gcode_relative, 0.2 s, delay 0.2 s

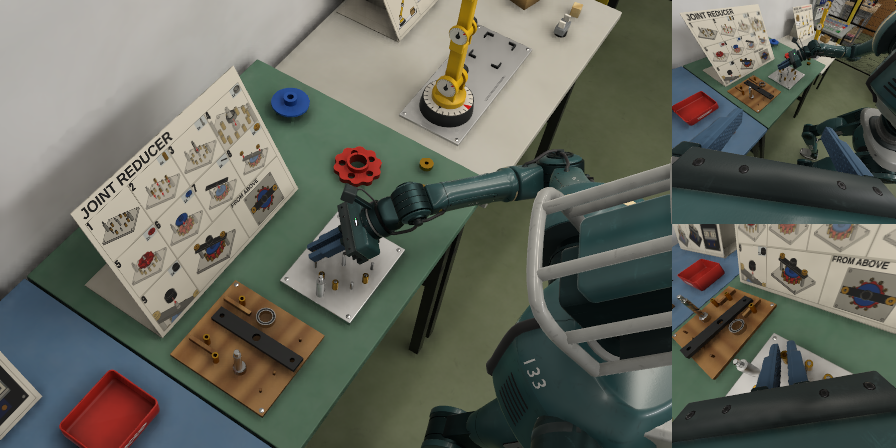R 484 -260 67, 74 30 -60, 38 -93 0, 10. L 368 266 321, 13 -85 -51, -99 -13 -3, 110. Base. Camera 303 569 1363, 10 -57 -82, -97 -24 4

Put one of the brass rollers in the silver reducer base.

T1 G91 G1 X0.0 Y0.0 Z-3.9 A0.0 B0.0 C0.0 S0.0
